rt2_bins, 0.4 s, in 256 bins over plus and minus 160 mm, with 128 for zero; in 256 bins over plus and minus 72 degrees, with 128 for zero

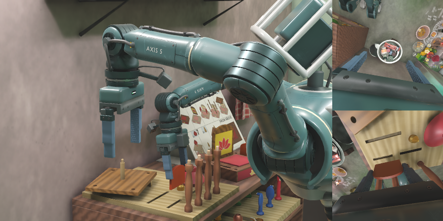R 429 -129 894, -16 4 -99, -18 -98 -1, 79. L 357 381 1113, 0 0 -100, 0 100 0, 110. Base. Camera -118 1357 1403, 36 -91 -20, -93 -37 0

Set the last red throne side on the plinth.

0 120 68 144 128 128 164 94 128 128 128 128 128 128 0 128 128 128
